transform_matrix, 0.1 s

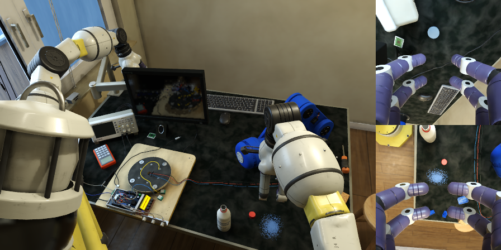R 739 107 272, 0 0 -100, 67 75 0, 37, tips 29 -31 211, 29 31 211, -29 32 211, -29 -32 210. L 632 1060 221, 22 -11 -97, 48 88 1, 57, tips 29 41 234, 29 -41 235, -29 -41 234, -29 41 234. Camera 223 -358 1202, 31 67 -67, 86 -49 -10
right matrix: -0.746 0.666 -0.001 0.739 0.666 0.746 0.004 0.107 0.003 0.002 -1.000 0.272; gripper: 0.037; thumb: 0.029 -0.031 0.211; index: 0.029 0.031 0.211; middle: -0.029 0.032 0.211; ring: -0.029 -0.032 0.210
left matrix: -0.848 0.484 0.219 0.632 0.470 0.875 -0.114 1.060 -0.247 0.006 -0.969 0.221; gripper: 0.057; thumb: 0.029 0.041 0.234; index: 0.029 -0.041 0.235; middle: -0.029 -0.041 0.234; ring: -0.029 0.041 0.234

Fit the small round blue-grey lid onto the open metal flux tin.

right matrix: -0.746 0.666 -0.001 0.739 0.666 0.746 0.002 0.107 0.002 0.001 -1.000 0.272; thumb: 0.029 -0.031 0.210; index: 0.029 0.032 0.211; ring: -0.029 -0.032 0.211
left matrix: -0.849 0.486 0.210 0.635 0.471 0.874 -0.119 1.063 -0.241 -0.002 -0.970 0.274; ring: -0.029 0.040 0.234
